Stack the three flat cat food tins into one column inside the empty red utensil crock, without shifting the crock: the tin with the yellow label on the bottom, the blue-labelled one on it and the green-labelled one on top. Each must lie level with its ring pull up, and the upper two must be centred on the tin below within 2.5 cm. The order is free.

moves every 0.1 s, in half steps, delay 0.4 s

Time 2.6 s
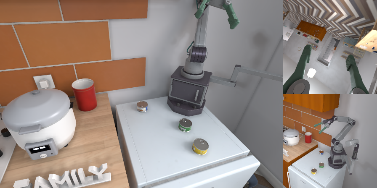C534 R557521379480547414597524491100

hold
R500506500502500502500
R498518498507498505500
R497536493514496510500
R495556491522492516500
R496568489525488518500
R495570491528488517500
R497570491530486517500
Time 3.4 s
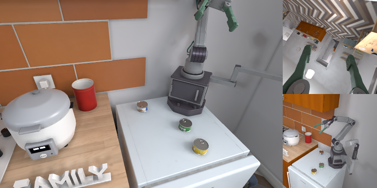C534 R557524379480550416596527493100

R497570491528482515500
R498568489528480513500
R500566490529480511497
R499566492527478510500
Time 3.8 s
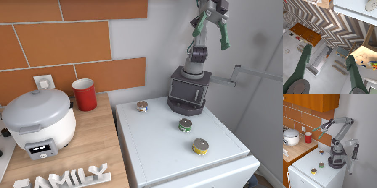C534 R556538377479563425592539508100

R499566492525476508496
R499564492525476506500
R499562492526474504500
R499562492524472502500
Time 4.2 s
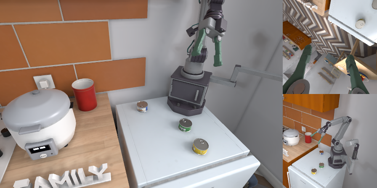C534 R556554375483576437585544531097

R501564492522472500496
R501562492523472498500
R501562492521470497500
R501560492519468495500
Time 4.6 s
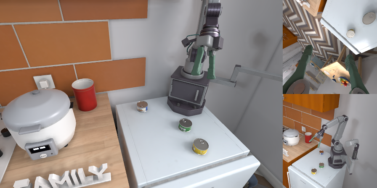C534 R556568373491586451575539554094

R504560490517468493496
R504560490515470492500
R503562492516468490500
R503560492514468488500
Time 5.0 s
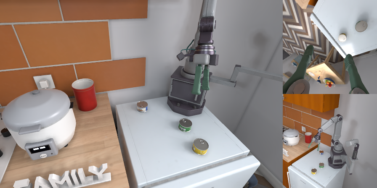C534 R556582372502594465561527575090

R503560492512468486500
R506560491509470483500
R506560491507470481497
R505560493507470481500
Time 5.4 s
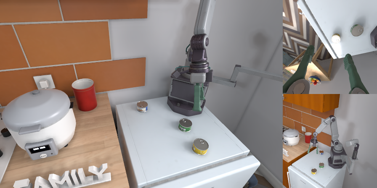C534 R557596370516597479542512590086

R506560491505470481500
R506562491504472478500
R508562491502474476500
R510562491502474476500
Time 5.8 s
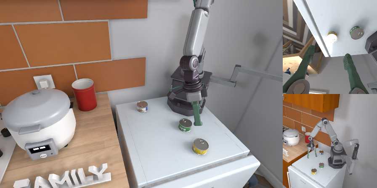C534 R558609368532594492521501598083

R511562492500476474500
R511560492498478473500
R513552492496482477500
R511540494497488483500
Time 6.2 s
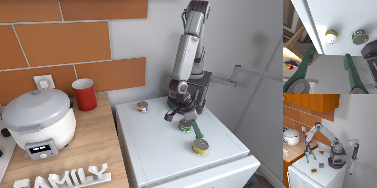C534 R560623366548587504500496600083

R507528495498492488500
R504514499499496494500
R502504500
R500500500500500500500
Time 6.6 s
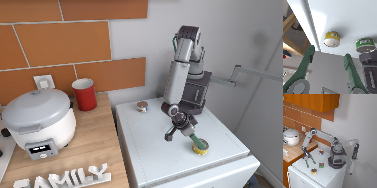C534 R562635365563577512483499599083

hold
hold
hold
hold
R502514502500500500496
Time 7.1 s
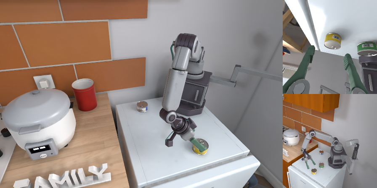C534 R563638365566574513481500598083

R503528507500500500490
R505540507
R507548507
R509544506500502500500
R510534504
R506520501
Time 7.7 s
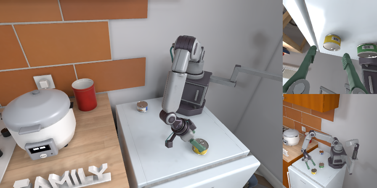C534 R564641365566574513481500598073

R504512501
hold
R500502500
R500500500500500500474
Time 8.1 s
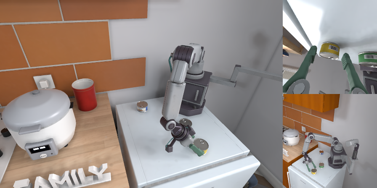C534 R565650367566574513482500598073

hold
hold
hold
hold
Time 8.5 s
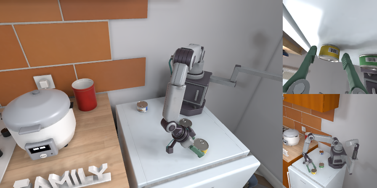C534 R566652367566574513481500598073

hold
R500492500
R498478502498500502500
R489450504497498504500
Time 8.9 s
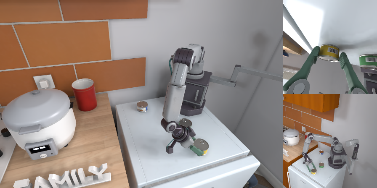C534 R566652367566574513481500598057

R478426511495494505500
R460418520492492509500
R445422527492490511500
R434430532492490511500
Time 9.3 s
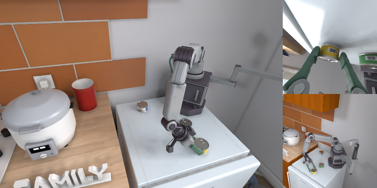C534 R566649367565575512481500598057

R425436534492490513500
R421442536492488513500
R419448537492486513500
R417450539490486514500
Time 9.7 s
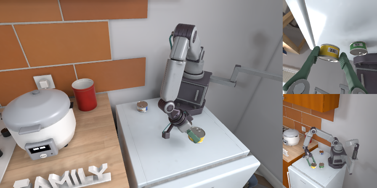C534 R557633370560579511476505597057

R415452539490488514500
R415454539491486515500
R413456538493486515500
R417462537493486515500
